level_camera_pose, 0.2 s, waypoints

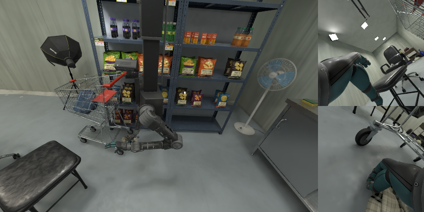R -310 1416 1153, 8 100 3, -94 8 -34, 0, tips 15 38 124, 22 54 126, 4 51 126, -13 48 122. L -361 903 669, -85 51 -16, 50 86 9, 96, tips 15 12 123, 21 -106 124, 4 -106 125, -13 -107 122. Base. Camera 1438, 3 55 84, 100 -6 0
R423854538508600503406508466000t500500500i500500500m500500500r500500500 L410726417415551484550586509096t500500500i500500500m500500500r500500500 B500500500

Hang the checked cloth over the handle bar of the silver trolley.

R423851539t500505500i499495499m500496500r500499500 L410726418
